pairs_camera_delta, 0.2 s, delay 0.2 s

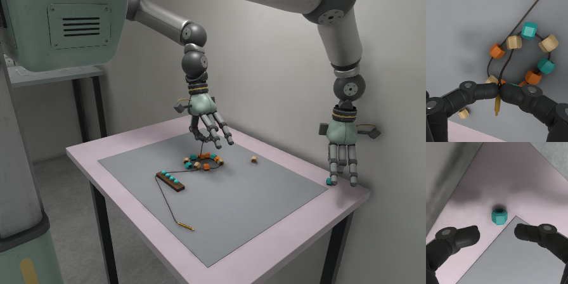R 345 77 876, -3 94 34, -15 34 -93, 33, tips 0 -26 129, 23 102 129, 0 25 130, -23 100 132. L -21 0 941, 14 98 17, -65 -4 76, 0, tips 0 12 129, 23 -82 143, 0 -6 131, -23 -85 142. Base. Camera 487, 2 -90 -43

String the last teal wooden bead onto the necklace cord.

R: position x=+0 y=+0 z=+0 rotation rx=-0.1 ry=+0.0 rz=+0.0 grip=+1 thumb thumb_x=+0 thumb_y=+0 thumb_z=+0 index index_x=+0 index_y=+1 index_z=+0 middle middle_x=+0 middle_y=+0 middle_z=+0 ring ring_x=+0 ring_y=+4 ring_z=-4 | L: position x=-1 y=-49 z=-9 rotation rx=-14.0 ry=+38.9 rz=-8.6 thumb thumb_x=+0 thumb_y=-5 thumb_z=-3 index index_x=+0 index_y=+4 index_z=+2 middle middle_x=+0 middle_y=+9 middle_z=-5 ring ring_x=+0 ring_y=+6 ring_z=+3 | base forward=+0 left=+0 turn_left=+0.0
